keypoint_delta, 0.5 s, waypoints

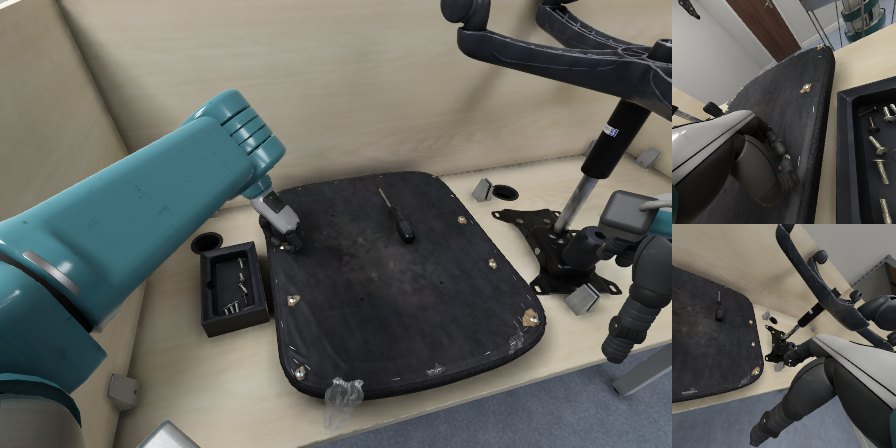R 253 251 174, 0 100 0, 51 0 86, 96, tips 15 -12 123, 21 106 124, 4 106 125. L -111 530 484, 1 100 1, -87 0 50, 1, tips 19 -35 105, 19 -57 107, 7 -44 67. Camera 596, 0 69 73, 100 0 0

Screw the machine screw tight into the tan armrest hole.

R500500500501500501501501501 L501503498510500503490500495t499497499i500501499m500500500
